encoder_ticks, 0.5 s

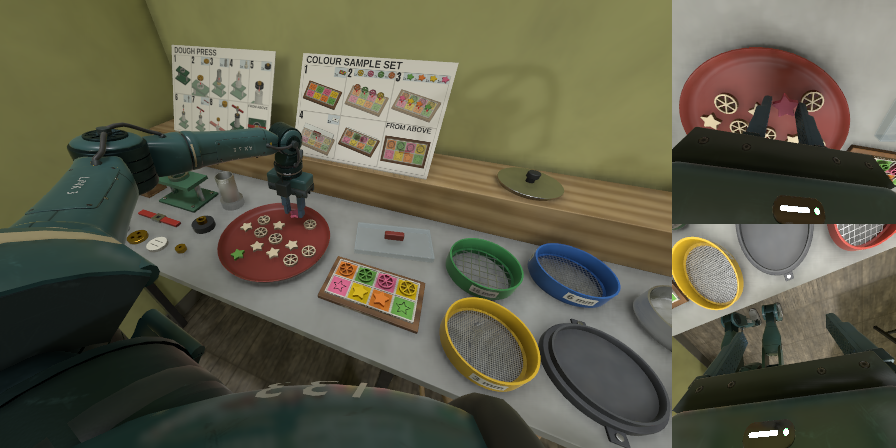R joints -15 123 28 131 -60 77 -130, 316 -271 220, 0 0 -100, 0 -100 0, 110. L joints 85 59 -95 77 -91 81 25, 513 410 47, -1 1 -100, 12 -99 -1, 34. Torso joints 368. Base. Head 30 42. Camera 102 41 483, 65 37 -67, 49 -87 0
1872,3442,2369,3540,1368,2922,569,110,3016,2716,966,2926,1014,2968,2337,34,368,0,0,2048,2385,2526

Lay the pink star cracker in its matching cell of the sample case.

1873,3442,2370,3539,1368,2923,568,110,3029,2740,979,3249,981,3007,2525,31,368,0,0,2048,2384,2526
